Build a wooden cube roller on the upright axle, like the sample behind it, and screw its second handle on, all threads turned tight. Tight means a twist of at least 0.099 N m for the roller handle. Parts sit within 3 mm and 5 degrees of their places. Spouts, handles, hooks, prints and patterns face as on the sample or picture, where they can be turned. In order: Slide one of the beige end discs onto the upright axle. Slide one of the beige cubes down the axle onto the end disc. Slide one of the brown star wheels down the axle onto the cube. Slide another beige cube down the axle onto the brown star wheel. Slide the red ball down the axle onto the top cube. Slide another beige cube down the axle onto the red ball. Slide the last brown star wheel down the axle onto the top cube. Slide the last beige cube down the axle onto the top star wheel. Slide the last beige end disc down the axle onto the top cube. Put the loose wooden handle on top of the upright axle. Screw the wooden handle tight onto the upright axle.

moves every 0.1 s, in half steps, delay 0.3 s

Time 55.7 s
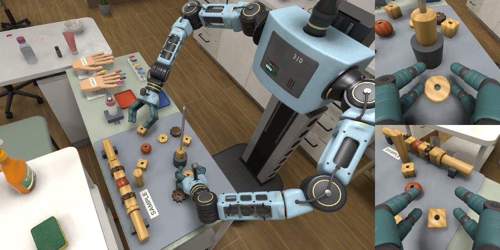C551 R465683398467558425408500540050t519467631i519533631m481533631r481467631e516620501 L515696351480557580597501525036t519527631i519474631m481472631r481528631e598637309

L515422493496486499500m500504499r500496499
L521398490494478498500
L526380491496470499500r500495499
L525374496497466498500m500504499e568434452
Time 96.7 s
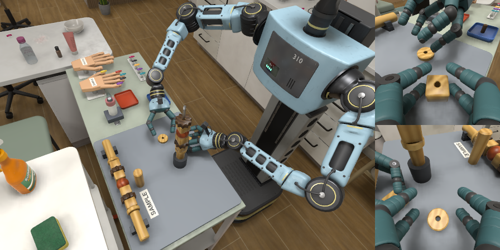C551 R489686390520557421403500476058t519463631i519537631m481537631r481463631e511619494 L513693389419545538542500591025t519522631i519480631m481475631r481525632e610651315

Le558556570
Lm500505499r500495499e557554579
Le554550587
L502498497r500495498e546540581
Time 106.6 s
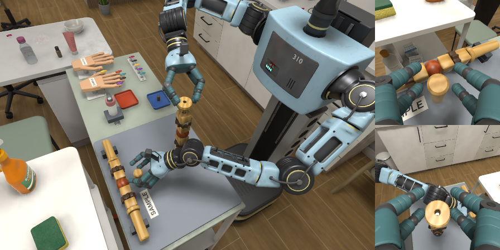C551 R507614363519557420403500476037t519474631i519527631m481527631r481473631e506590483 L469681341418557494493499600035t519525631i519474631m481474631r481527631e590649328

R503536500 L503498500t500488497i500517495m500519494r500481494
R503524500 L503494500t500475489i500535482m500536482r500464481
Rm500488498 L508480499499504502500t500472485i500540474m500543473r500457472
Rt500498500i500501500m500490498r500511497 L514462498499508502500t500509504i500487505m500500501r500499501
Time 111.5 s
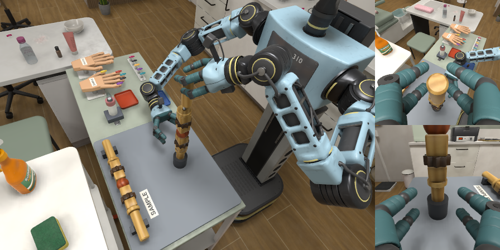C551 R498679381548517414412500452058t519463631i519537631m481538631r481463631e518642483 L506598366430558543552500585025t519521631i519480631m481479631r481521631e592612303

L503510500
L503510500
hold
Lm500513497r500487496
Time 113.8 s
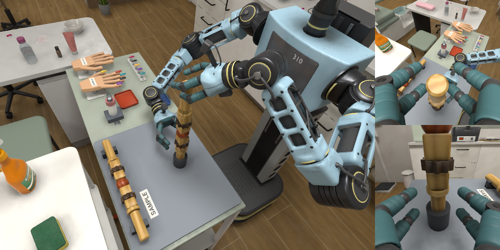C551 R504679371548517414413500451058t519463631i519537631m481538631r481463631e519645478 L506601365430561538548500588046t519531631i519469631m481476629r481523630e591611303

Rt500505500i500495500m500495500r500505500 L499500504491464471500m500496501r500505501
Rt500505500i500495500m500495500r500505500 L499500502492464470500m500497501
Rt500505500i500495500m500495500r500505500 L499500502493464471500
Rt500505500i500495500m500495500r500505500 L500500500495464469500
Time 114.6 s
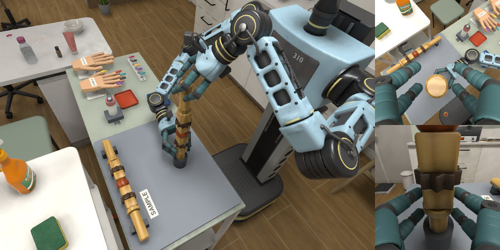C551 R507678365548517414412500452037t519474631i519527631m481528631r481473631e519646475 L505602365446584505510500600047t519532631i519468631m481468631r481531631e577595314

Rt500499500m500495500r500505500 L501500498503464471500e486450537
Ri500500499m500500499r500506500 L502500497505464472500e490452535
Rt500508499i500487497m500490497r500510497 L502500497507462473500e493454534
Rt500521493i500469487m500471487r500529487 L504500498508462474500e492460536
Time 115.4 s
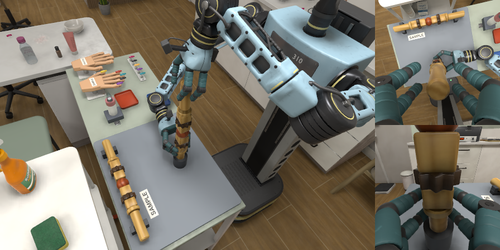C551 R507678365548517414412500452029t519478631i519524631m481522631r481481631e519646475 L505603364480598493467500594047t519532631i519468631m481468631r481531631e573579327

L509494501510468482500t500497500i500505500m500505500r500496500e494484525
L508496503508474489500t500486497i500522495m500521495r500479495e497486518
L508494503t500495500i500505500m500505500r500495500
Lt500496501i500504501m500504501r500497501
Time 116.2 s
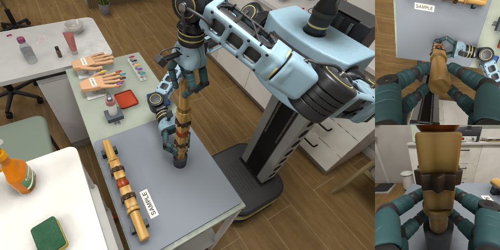C551 R507678365548517414412500452028t519479630i519524631m481521631r481481631e519646475 L507603365500600500440500580026t519522631i519479631m481479631r481521630e572573333

L503498502500504500500t500508504i500488504m500487505r500510504
L503500502500536500500i500488503m500489503r500510503e502492504
L503500500500580500500t500502500i500496501m500496501r500504501
L503500500500616500500t500500499
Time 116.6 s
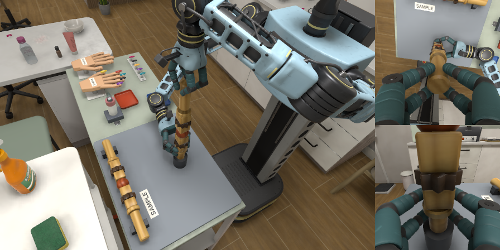C551 R507678365548517414412500452028t519479630i519524631m481521631r481481631e519646475 L507603365500600499440500580016t519518630i519485630m481485629r481515630e572573333

L503500500500632500500i500501500m500501500r500499500e496506502
L503500500500638500500t500499500i500501500
L503498500500638500500e500496503
L504498501500638500500
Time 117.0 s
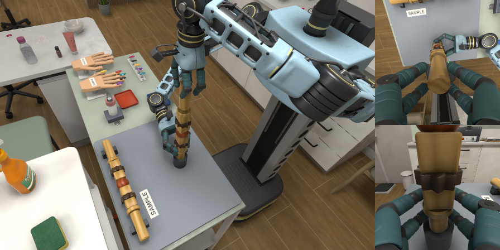C551 R507678365548517414412500452028t519479630i519524631m481521631r481481631e519646475 L507603365500600500482500598026t519521631i519478631m481479631r481521632e572573333

L504498501500638500500e499498502
L504500501500638500500
L502500501500638500500e499498504
L502500501498638499500
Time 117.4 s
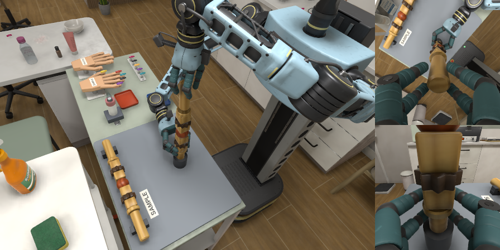C551 R507678365548517414412500452028t519479630i519524631m481521631r481481631e519646475 L507603365500600500567500575025t519520631i519479631m481479631r481521632e572573333

L503500500498638499500e499498504
L504500501500638500500
L503500500500638500500e500500500
L503500500500638500500e500496503
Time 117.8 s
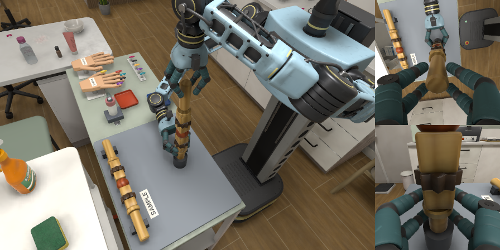C551 R507678365548517414412500452028t519479630i519524631m481521631r481481631e519646475 L507603365500600500600500503025t519520631i519479631m481479631r481521632e572573333

L503498500500640500500
L504498501500640500500
L503500500498638499500e496508502
L502500501498638499500e498500506
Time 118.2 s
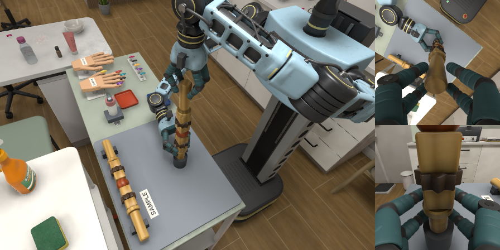C551 R507678365548517414412500452028t519479630i519524631m481521631r481481631e519646475 L507603365500600500571500429025t519520631i519479631m481479631r481521632e572573333

L502500501498638499500e501494506
L504498501500638500500
L504498501500638500500
L504500501500638500500e500504500
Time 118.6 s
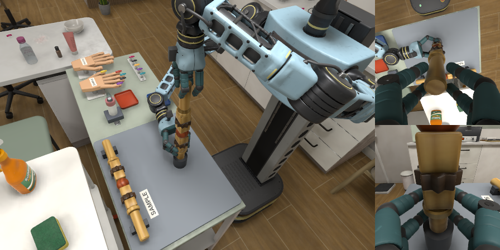C551 R507678365548517414412500452028t519479630i519524631m481521631r481481631e519646475 L507603365500600500507500400025t519520631i519479631m481479631r481521632e572573333

L503500500500638500500e502494504
L503500500500638500500
L503498500500638500500
Rt500529486i500453468r500543470 L503500500499638502500e496508499
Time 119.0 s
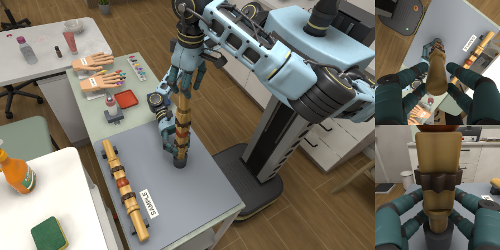C551 R507678365548517414412500452028t519479630i519524631m481521631r481481631e519646475 L507603365500600500432500426025t519520631i519479631m481479631r481521632e572573333

L503500502500636500500
L504500501500602500500
hold
L503498500499484502500
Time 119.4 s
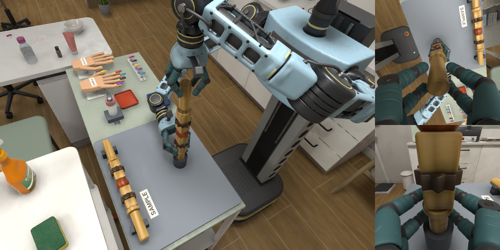C551 R507678365548517414412500452028t519479630i519524631m481521631r481481631e519646475 L507603365500600500400500498025t519520631i519479631m481479631r481521632e572574333

L503498500499422502500e503492502
L503498500500380500500
L503498500502364501500
L503500500502360501500e503490502
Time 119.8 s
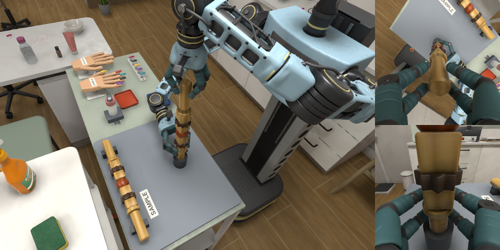C551 R507678365548517414412500452028t519479630i519524631m481521631r481481631e519646475 L507603365500600500403500523025t519520631i519479631m481479631r481521632e572574333

L503500500500360500500
L503498502500358500500
L503498502500358500500e505488506
L503500502500358500500
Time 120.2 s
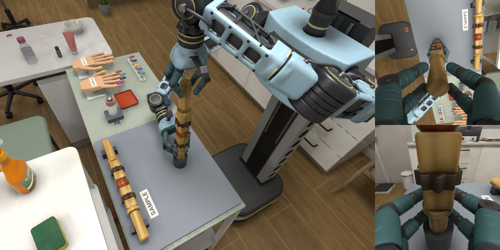C551 R507678365548517414412500452028t519479630i519524631m481521631r481481631e519646475 L507603365500600500415500448025t519520631i519479631m481479631r481521632e572573333

L503500500500360500500
L503500500502360501500e505488503
L503498500502358501500
L504498501502358501500
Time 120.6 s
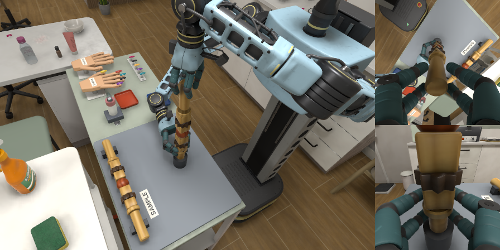C551 R507678365548517414412500452028t519479630i519524631m481521631r481481631e519646475 L507603365500600500481500402025t519520631i519479631m481479631r481521632e573571334

L504498501500358500500e507486507
L503500500500360500500
L503498500500360500500
L503498500502360501500e507486507
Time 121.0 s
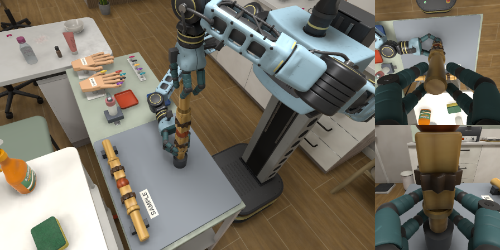C551 R507678365548517414412500452028t519479630i519524631m481521631r481481631e519646475 L507603365500600500560500420025t519520631i519479631m481479631r481521632e574568334

L504498501502358501500
L504498501499358502500
L504500501500358500500e505484511
L503500500500358500500
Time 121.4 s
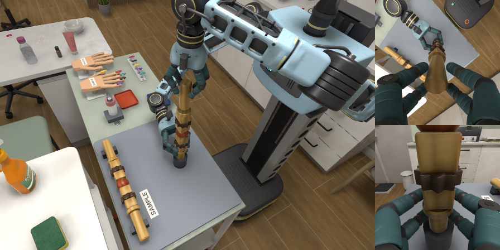C551 R507678365548517414412500452028t519479630i519524631m481521631r481481631e519646475 L507603365500600500600500500025t519520631i519479631m481479631r481521632e576566335

L503500500502358501500
L503498500500360503500
L503498500499360502500
L503498500500360500500e505486513
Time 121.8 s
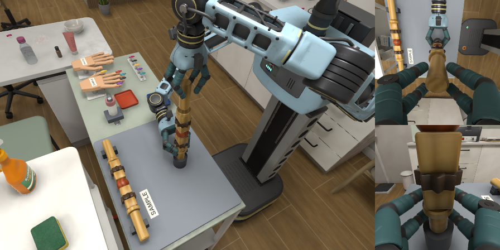C551 R507678365548517414412500452028t519479630i519524631m481521631r481481631e519646475 L507603365500600500567500575025t519520631i519479631m481479631r481521632e577563337

L503498500500358500500t500496500i500504500m500504500r500495500
L504500501500358500500t500495500i500506500m500506500r500494500
L504498501500362500500t500495500r500494500e506486516
L504500501500396500500t500495500i500506500m500506500r500494500
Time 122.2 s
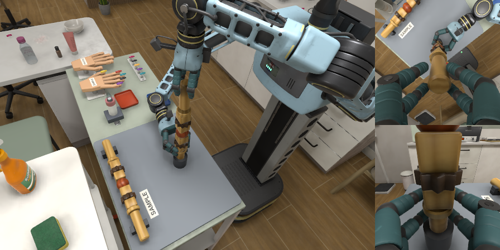C551 R507678365548517414412500452028t519479630i519524631m481521631r481481631e519646475 L507603365500600500501500600024t519520631i519479631m481479631r481521632e578561338

L503498500499442502500t500497499i500504498m500504498r500495498
Lt500492497i500511496m500511496r500488495
Lt500489495i500517492m500517492r500483492
Lt500488495i500518492m500517492r500483492
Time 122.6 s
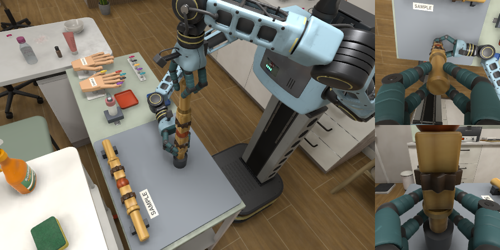C551 R507678365548517414412500452028t519479630i519524631m481521631r481481631e519646475 L507603365500600500432500573011t519514631i519486631m481486631r481513631e579558340

L504498501502500501500
Li500515493
hold
L503496500500500500500
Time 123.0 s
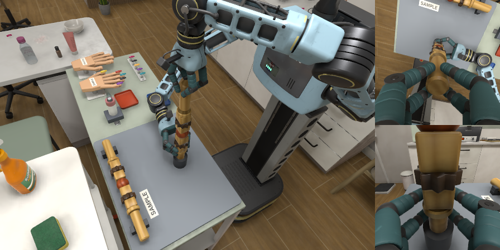C551 R507678365548517414412500452028t519479630i519524631m481521631r481481631e519646475 L507603365500600499431500572005t519511630i519490630m481490629r481510630e579558340

hold
hold
hold
hold
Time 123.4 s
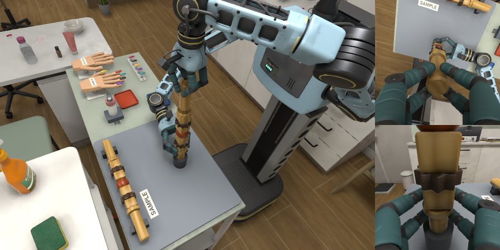C551 R507678365548517414412500452028t519479630i519524631m481521631r481481631e519646475 L507603365500600500430500572005t519511630i519490630m481490629r481510630e579558340

hold
L504498501
hold
hold
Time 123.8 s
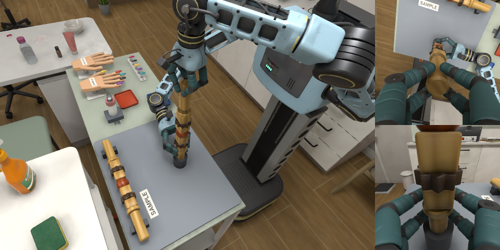C551 R507678365548517414412500452028t518479630i519524631m481521631r481481631e519646475 L507603365500600500430500572005t519511630i519490630m481491629r481510630e579558340

hold
L503498500500544500500
L503498500500590500500
L504500501500624500500e491518489
Rt500528487i500453467m500455468 L504500501500634500500
L504500501500636500500i500515493m500512495r500485493
L503498500500638500500t498494498i500514494m500510496r500486494e490518490
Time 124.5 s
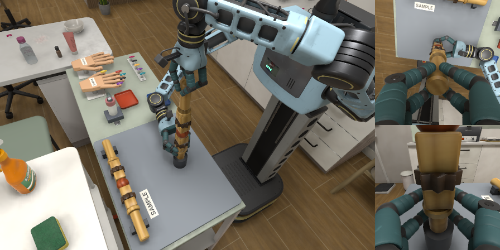C551 R507678365548517414412500452028t518479630i519524631m481521631r481481631e519646475 L507603365500600500455500589002t520509629i519491629m481493628r481508629e578560339

L503500500500638500500t498495498i500512494m500509496r500487494
L503500500500638500500t498496499i500511495m500508497r500489495
L503500502500638500500t498497499i500509496m500506498r500491496e490516493
L503500500500636500500t498498500i500507498m500504499r500493498
